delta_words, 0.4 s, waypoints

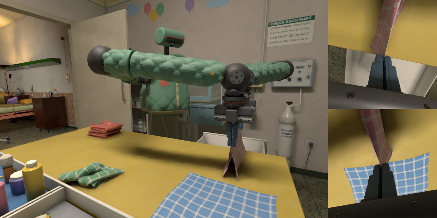R 219 197 519, 0 100 0, 86 0 -50, 2. L 331 197 710, -1 100 0, -86 0 50, 2. Base. Camera 1143, 0 16 99, 100 2 0

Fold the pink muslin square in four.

R left 8 up 19 away 4 tipaway 0 open 3 L left 9 up 18 away 5 tipaway 0 open 3 B500500500
